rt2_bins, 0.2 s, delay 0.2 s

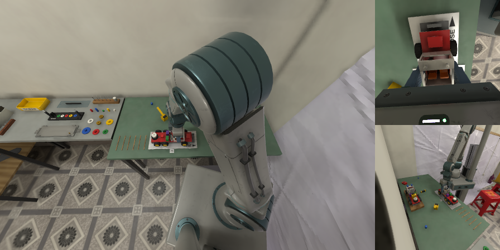R 298 317 62, 0 1 -100, -95 -31 0, 57. Base. Camera -11 185 675, 53 14 -84, 28 -96 1

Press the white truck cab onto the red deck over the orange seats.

0 128 128 130 128 128 128 83 128 128 128
